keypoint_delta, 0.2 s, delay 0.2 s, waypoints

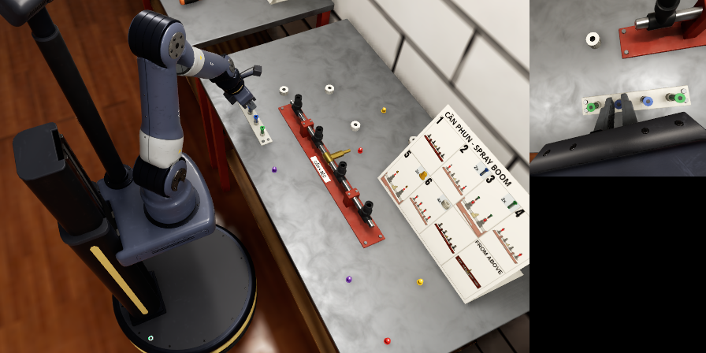R -47 1078 980, 36 90 23, 54 0 -84, 15. Base. Camera 1130, 0 84 54, 100 0 0

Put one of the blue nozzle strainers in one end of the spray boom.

R516449480503500495498500502 B500500500
